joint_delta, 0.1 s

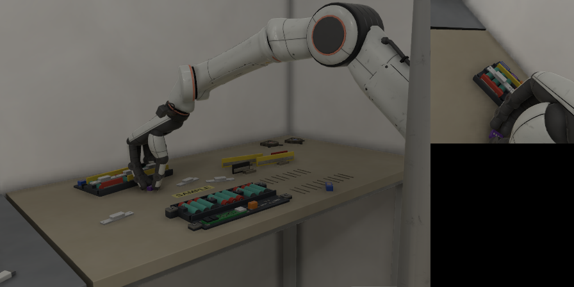R joints -46 39 69 7 44 -41, 550 607 821, 0 0 -100, 43 90 0, 10, tips 21 48 177, 34 80 178, 9 80 178, -14 57 92, -30 56 83. Torso joints 334. Base. Camera -518 355 1149, 98 7 -21, 7 -100 -3

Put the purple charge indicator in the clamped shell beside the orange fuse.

R501495493493511501490t500505499i500499499m500499499r500500496l501500497 B500500500
